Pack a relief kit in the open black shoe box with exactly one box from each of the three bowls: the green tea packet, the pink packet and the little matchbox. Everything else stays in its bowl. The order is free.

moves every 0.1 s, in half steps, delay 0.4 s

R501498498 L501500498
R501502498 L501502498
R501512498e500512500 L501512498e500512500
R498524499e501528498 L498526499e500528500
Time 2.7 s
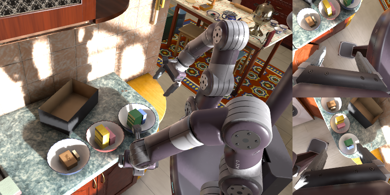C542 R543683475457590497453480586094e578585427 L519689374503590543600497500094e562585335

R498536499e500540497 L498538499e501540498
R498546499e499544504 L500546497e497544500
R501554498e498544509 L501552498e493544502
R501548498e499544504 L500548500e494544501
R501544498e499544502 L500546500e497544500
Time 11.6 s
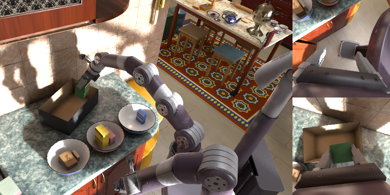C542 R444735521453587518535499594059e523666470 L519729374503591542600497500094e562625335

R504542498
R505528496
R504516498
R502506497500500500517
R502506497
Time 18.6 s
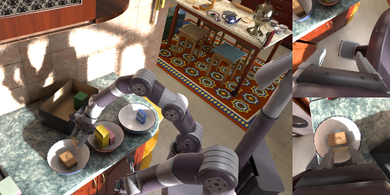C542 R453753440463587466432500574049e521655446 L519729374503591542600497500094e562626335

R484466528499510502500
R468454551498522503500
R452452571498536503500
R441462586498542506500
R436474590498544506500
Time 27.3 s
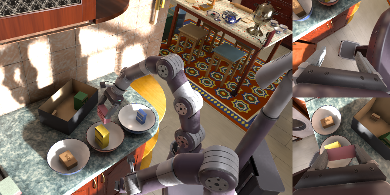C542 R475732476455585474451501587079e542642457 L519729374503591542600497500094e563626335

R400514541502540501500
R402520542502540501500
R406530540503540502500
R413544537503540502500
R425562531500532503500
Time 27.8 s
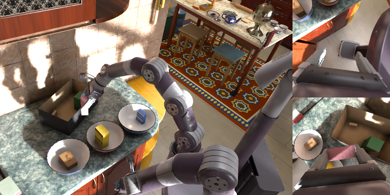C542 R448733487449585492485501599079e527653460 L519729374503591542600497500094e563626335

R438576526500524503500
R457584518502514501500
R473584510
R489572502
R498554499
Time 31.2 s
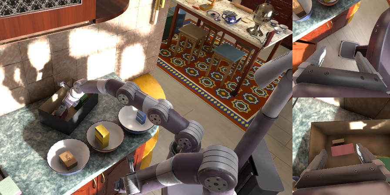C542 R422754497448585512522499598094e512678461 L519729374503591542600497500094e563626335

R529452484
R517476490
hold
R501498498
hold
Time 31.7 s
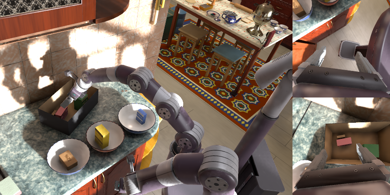C542 R433734492448584512522499598094e521658456 L519729374503591542600497500094e563626335

hold
hold
hold
hold
hold
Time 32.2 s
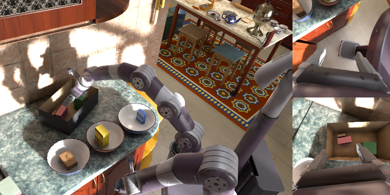C542 R434732491448585512522500598094e521657456 L519729374503591542600497500094e563626335

hold
hold
hold
hold
hold
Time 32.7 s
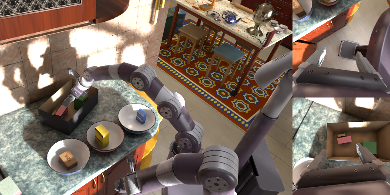C542 R434732491448585512522500598094e521657456 L519729374503591542600497500094e563626335

hold
hold
hold
hold
hold
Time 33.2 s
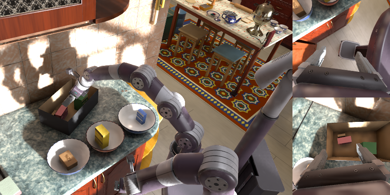C542 R434732491448585512522500598094e521657456 L519729374503591542600497500094e563626335

done
